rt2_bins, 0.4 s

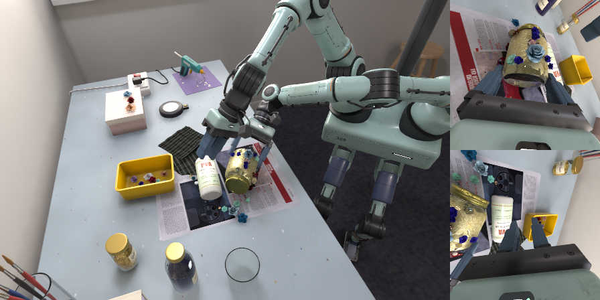R 455 -423 154, 47 -33 -82, 73 -38 57, 28. L 333 -365 49, 84 -7 -54, 21 -87 44, 87. Camera 890 -106 679, -62 -37 -69, -47 88 -5

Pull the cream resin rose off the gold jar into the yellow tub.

0 97 197 122 123 133 138 178 128 128 128 128 128 128 45
